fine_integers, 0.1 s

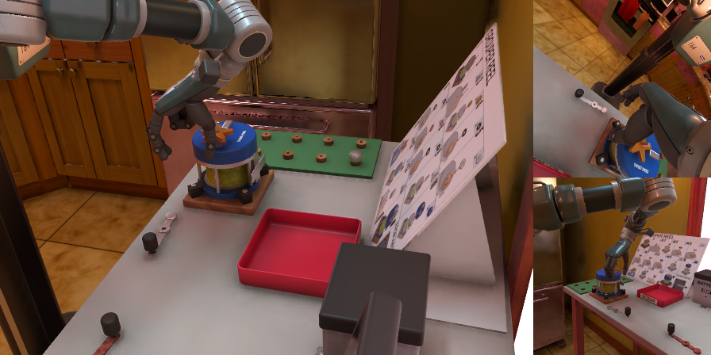R 423 -188 138, 0 0 -100, -99 12 0, 60, tips 15 10 124, 24 84 125, 6 84 125, -10 40 66, -21 39 59. Base. Camera 641 -951 554, -10 85 -52, 99 8 -6
42311,-18835,13752,-20749,23500,2,5952,1507,955,12419,2367,8424,12498,621,8389,12497,-961,4044,6572,-2102,3921,5930,0,0,0

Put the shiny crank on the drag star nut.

41696,-19859,13184,-22732,21586,50,5942,1574,892,12427,2352,8489,12491,624,8369,12494,-963,4048,6535,-2078,3917,5931,1,14,4
